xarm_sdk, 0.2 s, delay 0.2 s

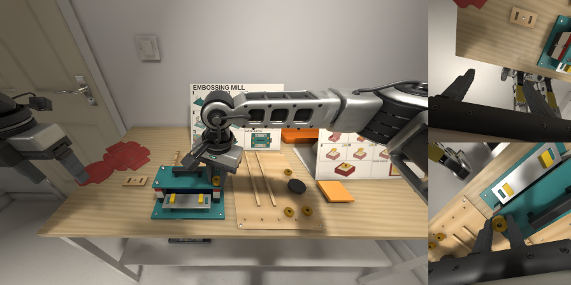R 382 -8 114, 0 0 -100, 44 90 0, 25. L 328 335 191, 0 0 -100, 1 -100 0, 87. Base. Head 0 37. Camera 127 0 438, 80 0 -61, 0 -100 0
right.set_servo_cartesian([381.9, -7.7, 113.5, 179.9, 0.0, 153.9])
right.set_gripper_position(194)
left.set_servo_cartesian([328.3, 335.3, 191.2, -180.0, -0.3, 0.4])
left.set_gripper_position(671)
base.move(0.0, 0.0, 0.0)
head.move(-0.1, 37.3)

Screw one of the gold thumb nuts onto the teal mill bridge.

right.set_servo_cartesian([381.9, -7.8, 112.6, 179.9, -0.1, 104.1])
right.set_gripper_position(0)
left.set_servo_cartesian([328.4, 335.3, 191.2, -180.0, -0.3, 0.4])
head.move(-0.2, 37.3)
